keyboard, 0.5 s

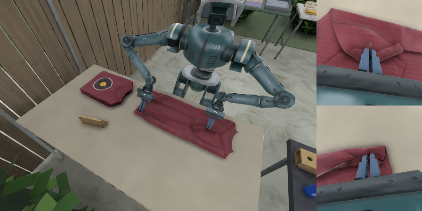R -99 819 653, -29 78 -56, -88 1 48, 6. L 344 819 508, -35 68 -65, -88 0 47, 4. Base. Camera 1661, 2 77 64, 100 -2 0

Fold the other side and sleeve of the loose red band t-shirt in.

R> d3 f3 w5 i1 z21 L> d4 w7 i1 l1 z24
